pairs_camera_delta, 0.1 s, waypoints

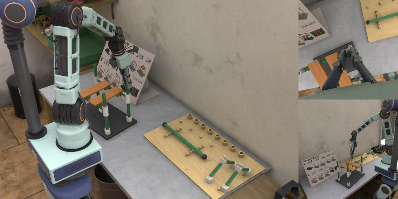R -104 -79 1778, 19 75 64, 58 44 -69, 15. Base. Camera 2012, -1 -83 -56

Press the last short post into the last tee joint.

position x=+0 y=-1 z=-1 rotation rx=+0.1 ry=-0.1 rz=+0.1 grip=-15 | base forward=+0 left=+0 turn_left=+0.0
